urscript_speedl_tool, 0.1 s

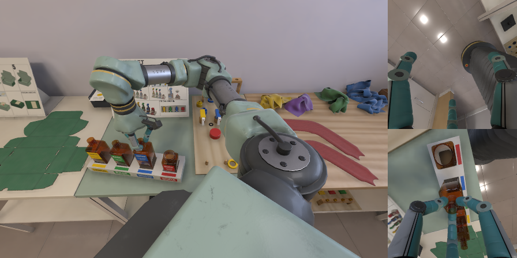R -182 414 319, 0 100 0, -76 0 -65, 18, tips 0 -18 146, 15 8 146, -14 8 146. L -484 313 -246, 0 100 0, 14 0 99, 142, tips 0 82 147, 71 -41 147, -71 -41 147. Base. Head -52 47. Camera 589, 0 74 68, 100 0 0

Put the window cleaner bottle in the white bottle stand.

speedl(in_tool([0.000, 0.006, 0.024, 0.00, 0.00, 0.00]), a=5) # right
rq_move(249) # right
set_thumb([0.000, 0.000, 0.000]) # right
set_index([0.000, 0.000, 0.000]) # right
set_middle([0.000, 0.000, 0.000]) # right
speedl(in_tool([0.000, 0.000, 0.000, 0.00, 0.00, 0.00]), a=5) # left
rq_move(0) # left
set_thumb([0.000, 0.000, 0.000]) # left
set_index([0.000, 0.000, 0.000]) # left
set_middle([0.000, 0.000, 0.000]) # left
set_base([0.000, 0.000, 0.00])
set_head([0.00, 0.00])
